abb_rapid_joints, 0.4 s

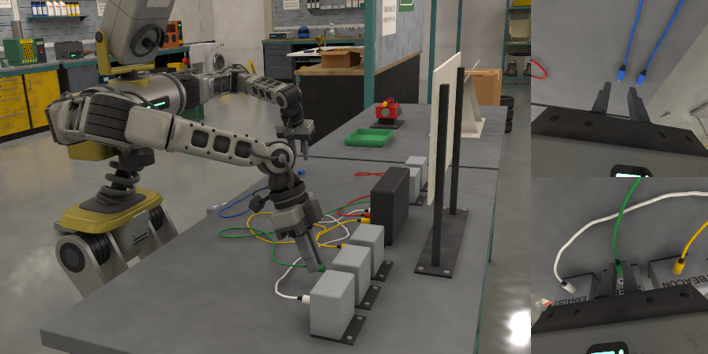R joints 101 35 -119 77 90 -56 43, 603 -231 49, 34 0 -94, 0 100 0, 12. L joints 87 93 -94 125 69 -94 119, 312 456 65, 2 34 -94, -100 6 0, 30. Torso joints 391. Base. Camera 916 -1090 491, -41 87 -29, 91 41 -4
T_ROB_R: MoveAbsJ [101.4,35.1,-118.9,76.8,90.3,-55.5,43.3], vmax, fine, tool0;
T_ROB_R: g_MoveTo 12.0;
T_ROB_L: MoveAbsJ [86.6,92.7,-93.9,124.7,68.5,-93.9,119.2], vmax, fine, tool0;
T_ROB_L: g_MoveTo 30.0;
Set_torso [390.6];
Set_base [0.0,0.0,0.0];

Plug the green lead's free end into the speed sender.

T_ROB_R: MoveAbsJ [100.3,34.3,-118.0,73.2,91.6,-55.8,40.4], vmax, fine, tool0;
T_ROB_R: g_MoveTo 0.3;
